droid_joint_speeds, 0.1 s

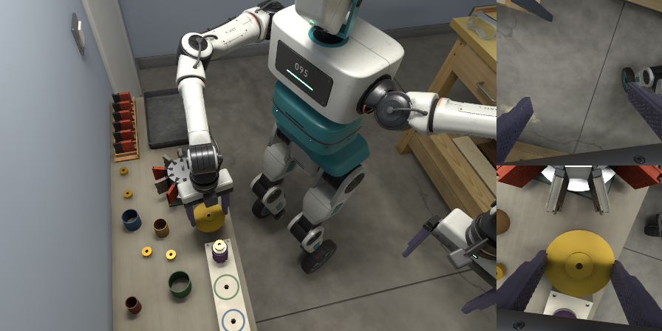R joints 98 -6 -109 61 -73 78 -12, 502 64 922, 0 -1 -100, -97 25 0, 84. L joints 35 120 -25 100 116 -98 -3, 275 549 1128, 0 0 -100, 0 -100 0, 128. Torso joints 380. Base. Camera 739 495 1812, -39 -45 -80, -79 62 4

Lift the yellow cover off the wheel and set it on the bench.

[-0.23, -0.04, -0.12, -0.07, -0.12, -0.19, -0.01, 0.42, 0.01, 0.01, 0.00, 0.01, 0.00, 0.00, 0.00, 0.00, 0.001, 0.000, 0.000, 0.00]
